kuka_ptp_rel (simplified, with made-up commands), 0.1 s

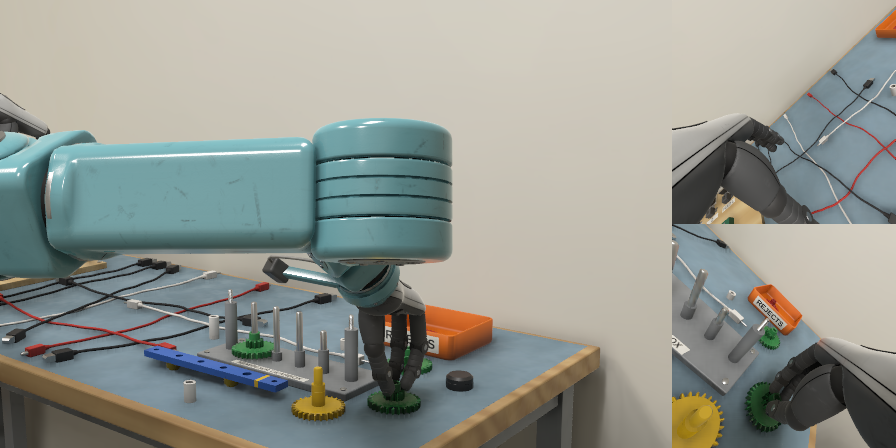R joints 118 73 -121 124 47 -53 68, 517 -316 32, 7 0 -100, 100 0 7, 7, tips 15 34 124, 24 57 125, 6 56 125. L joints 78 63 -32 129 72 -105 51, 459 292 206, 0 0 -100, -100 0 0, 96, tips 15 12 123, 21 -106 124, 4 -106 125. Torso joints 225. Base. Camera -269 -860 375, 77 61 -17, 62 -78 -1

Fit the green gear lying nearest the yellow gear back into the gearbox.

R: GRIP(0.0)
R: SET_thumb({thumb_x 0.1, thumb_y -1.7, thumb_z 1.5})
R: SET_middle({middle_x 0.5, middle_y 0.7, middle_z 1.4})
